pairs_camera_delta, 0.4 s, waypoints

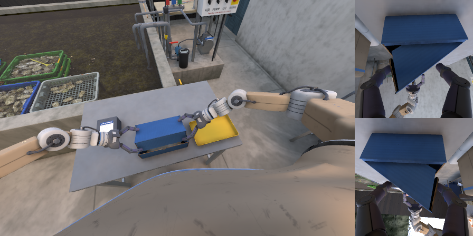R 26 60 648, -74 46 49, 21 85 -48, 97, tips 0 -57 146, 0 56 147. L -200 110 614, 71 14 69, -29 -83 47, 97, tips 0 57 146, 0 -56 147. Base. Camera 720, 0 -52 -85

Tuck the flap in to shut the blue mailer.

R: position x=+0 y=+2 z=+3 rotation rx=+1.4 ry=+0.3 rz=-0.2 grip=-4 thumb thumb_x=+0 thumb_y=+0 thumb_z=+0 index index_x=+0 index_y=-3 index_z=+0 | L: position x=+0 y=+2 z=+3 rotation rx=+0.9 ry=-0.5 rz=+0.3 grip=-1 thumb thumb_x=+0 thumb_y=-1 thumb_z=+0 index index_x=+0 index_y=+2 index_z=+1 | base forward=+0 left=+0 turn_left=+0.0
